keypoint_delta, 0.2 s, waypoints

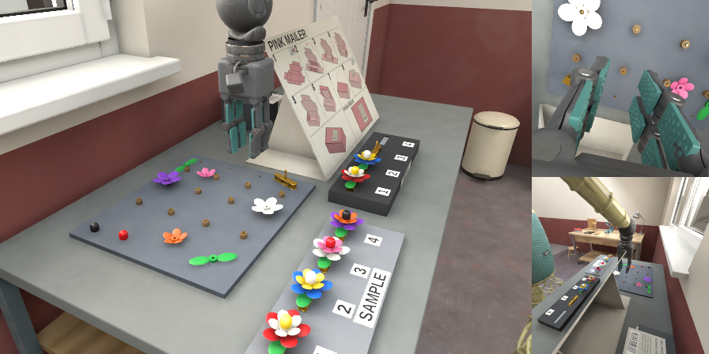R -31 295 676, 1 100 -1, -88 1 47, 33. Base. Camera 404, 0 48 88, 100 -1 0

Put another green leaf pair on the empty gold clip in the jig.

R456501535498501502498500502 B500500500
